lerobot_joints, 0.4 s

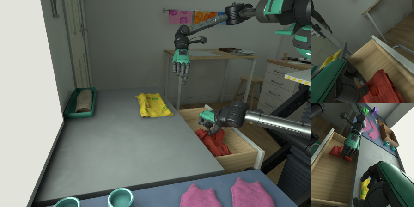R joints 50 89 -60 106 -59 57 108, 404 -340 853, 0 0 -100, 28 96 0, 26, tips 15 18 124, 15 75 125, 6 44 74, -10 40 66, -22 39 59. L joints 30 15 -59 86 69 -46 -55, 359 -142 694, 0 -30 -95, 1 95 -30, 0, tips 16 -38 123, 17 -54 124, 6 -45 63, -10 -43 56, -22 -42 51. Torso joints 237. Base. Camera 731 447 1089, -22 -89 -39, -97 23 2
{"right_j1.pos": 50.2, "right_j2.pos": 88.7, "right_j3.pos": -59.5, "right_j4.pos": 105.9, "right_j5.pos": -59.4, "right_j6.pos": 57.2, "right_j7.pos": 108.2, "right_grip.pos": 27, "right_thumb_x.pos": 15.0, "right_thumb_y.pos": 18.4, "right_thumb_z.pos": 123.9, "right_index_x.pos": 15.5, "right_index_y.pos": 75.5, "right_index_z.pos": 125.3, "right_middle_x.pos": 6.5, "right_middle_y.pos": 43.6, "right_middle_z.pos": 74.0, "right_ring_x.pos": -9.8, "right_ring_y.pos": 40.4, "right_ring_z.pos": 66.2, "right_little_x.pos": -21.5, "right_little_y.pos": 39.5, "right_little_z.pos": 59.4, "left_j1.pos": 30.3, "left_j2.pos": 15.0, "left_j3.pos": -58.8, "left_j4.pos": 86.4, "left_j5.pos": 69.1, "left_j6.pos": -46.5, "left_j7.pos": -55.0, "left_grip.pos": 0, "left_thumb_x.pos": 15.6, "left_thumb_y.pos": -38.0, "left_thumb_z.pos": 123.0, "left_index_x.pos": 16.6, "left_index_y.pos": -53.8, "left_index_z.pos": 124.2, "left_middle_x.pos": 6.5, "left_middle_y.pos": -44.6, "left_middle_z.pos": 62.7, "left_ring_x.pos": -10.1, "left_ring_y.pos": -42.8, "left_ring_z.pos": 55.8, "left_little_x.pos": -21.6, "left_little_y.pos": -41.7, "left_little_z.pos": 51.1, "t1.pos": 237.2, "forward.pos": 0.0, "left.pos": 0.0, "turn_left.pos": 0.0}

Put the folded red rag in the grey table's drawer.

{"right_j1.pos": 50.2, "right_j2.pos": 88.7, "right_j3.pos": -59.5, "right_j4.pos": 105.9, "right_j5.pos": -59.4, "right_j6.pos": 57.2, "right_j7.pos": 108.2, "right_grip.pos": 27, "right_thumb_x.pos": 15.1, "right_thumb_y.pos": 18.2, "right_thumb_z.pos": 123.9, "right_index_x.pos": 15.5, "right_index_y.pos": 75.5, "right_index_z.pos": 125.2, "right_middle_x.pos": 6.5, "right_middle_y.pos": 43.6, "right_middle_z.pos": 74.1, "right_ring_x.pos": -9.8, "right_ring_y.pos": 40.4, "right_ring_z.pos": 65.9, "right_little_x.pos": -21.5, "right_little_y.pos": 39.5, "right_little_z.pos": 59.1, "left_j1.pos": 28.4, "left_j2.pos": 11.9, "left_j3.pos": -57.5, "left_j4.pos": 79.8, "left_j5.pos": 76.5, "left_j6.pos": -43.1, "left_j7.pos": -66.1, "left_grip.pos": 0, "left_thumb_x.pos": 16.9, "left_thumb_y.pos": -53.5, "left_thumb_z.pos": 117.0, "left_index_x.pos": 19.3, "left_index_y.pos": -37.8, "left_index_z.pos": 117.1, "left_middle_x.pos": 6.4, "left_middle_y.pos": -44.6, "left_middle_z.pos": 62.7, "left_ring_x.pos": -10.6, "left_ring_y.pos": -42.6, "left_ring_z.pos": 56.2, "left_little_x.pos": -21.0, "left_little_y.pos": -40.9, "left_little_z.pos": 51.6, "t1.pos": 237.2, "forward.pos": 0.0, "left.pos": 0.1, "turn_left.pos": 0.0}
